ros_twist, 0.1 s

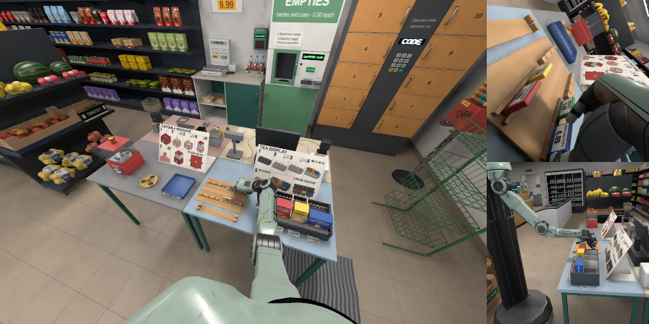R 485 572 37, 23 37 -90, -53 82 21, 31, tips 19 22 149, 20 92 150, 8 53 89, -13 49 79. Base. Head 51 43. Camera 82 65 896, 46 57 -68, 78 -63 0

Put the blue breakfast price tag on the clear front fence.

twist: {linear: {x: 0.001, y: -0.006, z: 0.039}, angular: {x: 0.00, y: 0.00, z: 0.00}}
gripper: {position: 0.015}
thumb: {thumb_x: 0.000, thumb_y: 0.013, thumb_z: 0.000}
index: {index_x: -0.001, index_y: -0.010, index_z: 0.000}
middle: {middle_x: 0.000, middle_y: 0.000, middle_z: 0.000}
ring: {ring_x: 0.000, ring_y: 0.000, ring_z: 0.000}
cmd_vel: {linear: {x: 0.000, y: 0.000}, angular: {z: 0.00}}
head: {pan: 0.00, tilt: 0.00}
